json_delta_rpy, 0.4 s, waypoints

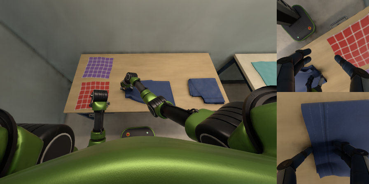R 546 70 839, 0 -7 -100, 0 -100 7, 55, tips 0 -36 145, 12 36 147, -12 36 147. L 375 252 993, 0 0 -100, 65 76 0, 61, tips 0 40 146, 12 -38 147, -12 -38 146. Base. Camera 93 -4 1741, 42 -3 -91, -8 -100 0

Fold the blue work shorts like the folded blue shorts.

{"right": {"position": {"x": -0.2, "y": -2.5, "z": -4.0}, "rotation": {"roll": -0.2, "pitch": 0.1, "yaw": 0.0}, "grip": 0.37, "thumb": {"thumb_x": 0.0, "thumb_y": 4.5, "thumb_z": -0.1}, "index": {"index_x": 0.0, "index_y": -5.0, "index_z": 0.0}, "middle": {"middle_x": 0.0, "middle_y": -5.0, "middle_z": 0.0}}, "left": {"position": {"x": 0.6, "y": 0.0, "z": -0.2}, "rotation": {"roll": -0.1, "pitch": 0.4, "yaw": -0.2}, "thumb": {"thumb_x": 0.0, "thumb_y": 0.0, "thumb_z": -0.8}, "index": {"index_x": 0.0, "index_y": 0.0, "index_z": -0.7}, "middle": {"middle_x": 0.0, "middle_y": -0.1, "middle_z": -0.1}}, "base": {"forward": 0.6, "left": 0.0, "turn_left": 0.0}}
